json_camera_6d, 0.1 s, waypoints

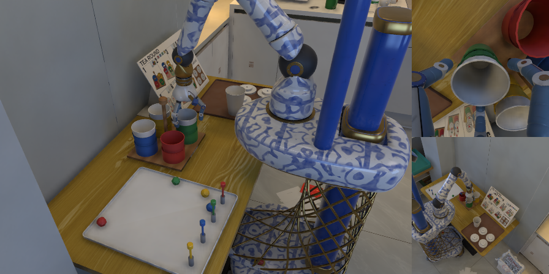R -77 -78 1292, 1 80 61, -100 -3 4, 97, tips 0 -57 147, 49 28 147, -49 28 147. Base. Camera 1558, -1 -80 -60
{"arm": {"position": [-0.077, -0.078, 1.292], "rotation": [-0.051, 0.605, -0.795, -0.999, -0.025, 0.045], "gripper": 0.097, "thumb": [0.000, -0.057, 0.147], "index": [0.049, 0.028, 0.147], "middle": [-0.049, 0.028, 0.147]}, "base": [0.000, 0.000, 0.000]}

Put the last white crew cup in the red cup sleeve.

{"arm": {"position": [-0.076, -0.093, 1.282], "rotation": [-0.056, 0.607, -0.793, -0.998, -0.025, 0.051], "gripper": 0.098, "thumb": [0.000, -0.057, 0.147], "index": [0.049, 0.028, 0.147], "middle": [-0.049, 0.029, 0.147]}, "base": [0.000, 0.000, 0.000]}
